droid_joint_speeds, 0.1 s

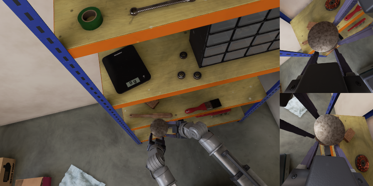R joints -33 88 88 19 -58 -58, 601 269 161, 28 52 -80, 96 -15 24, 52. L joints 25 0 10 19 -58 -58, 565 333 161, 60 -4 -80, -39 -89 -25, 52. Torso joints 387. Camera 341 282 1242, 41 10 -91, -9 -99 -15

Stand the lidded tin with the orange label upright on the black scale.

[0.00, -0.003, -0.004, 0.03, 0.03, -0.01, 0.39, 0.01, 0.001, -0.006, 0.02, 0.01, -0.02, 0.39, 0.101]
